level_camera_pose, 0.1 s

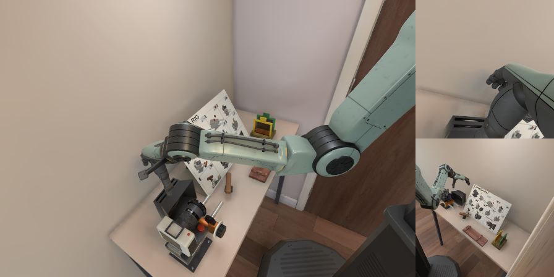R -208 480 418, -18 98 2, -61 -12 78, 115, tips 19 -19 144, 27 131 146, 5 131 146, -16 132 142. Base. Camera 704, -6 63 77, 100 10 0
R448620354482598502439488578115t500500500i500500500m500500500r500500500 B500500500

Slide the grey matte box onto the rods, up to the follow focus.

R448621354483599503460490591115t500499499i501500500m501500500
